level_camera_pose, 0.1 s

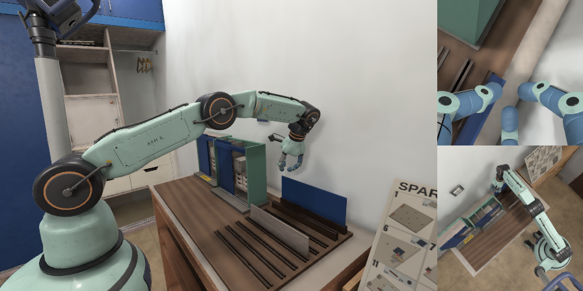R 263 290 811, -16 90 40, 85 -8 52, 19, tips 0 -18 147, 15 9 147, -15 8 146. Base. Camera 476, -2 21 98, 100 8 0
R566572453484590540585492552019t500500500i500500500m500500500 B500500500

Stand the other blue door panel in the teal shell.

R566574453485590540585492552019
